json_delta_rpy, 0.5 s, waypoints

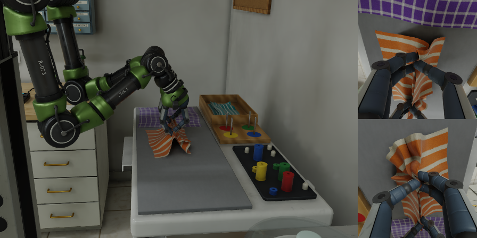R 474 -71 74, -2 0 -100, -100 0 2, 0, tips 0 -3 140, 12 8 144, -12 7 144. L 478 60 71, -2 0 -100, 100 0 -2, 0, tips 0 2 139, 12 -8 145, -12 -8 144. Base. Camera 353 -1169 513, 12 93 -34, 99 -12 2

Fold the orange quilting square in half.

{"right": {"position": {"x": 17.6, "y": 3.8, "z": 50.4}, "rotation": {"roll": 0.0, "pitch": -0.7, "yaw": -0.2}, "thumb": {"thumb_x": 0.0, "thumb_y": 22.0, "thumb_z": -14.0}, "index": {"index_x": 0.0, "index_y": -19.8, "index_z": -10.2}, "middle": {"middle_x": 0.0, "middle_y": -19.8, "middle_z": -10.1}}, "left": {"position": {"x": 16.3, "y": 6.0, "z": 52.2}, "rotation": {"roll": 0.2, "pitch": -0.6, "yaw": 0.0}, "thumb": {"thumb_x": 0.0, "thumb_y": -19.1, "thumb_z": -12.3}, "index": {"index_x": 0.0, "index_y": 20.8, "index_z": -11.2}, "middle": {"middle_x": 0.0, "middle_y": 19.9, "middle_z": -10.7}}, "base": {"forward": 0.0, "left": 0.1, "turn_left": 0.0}}
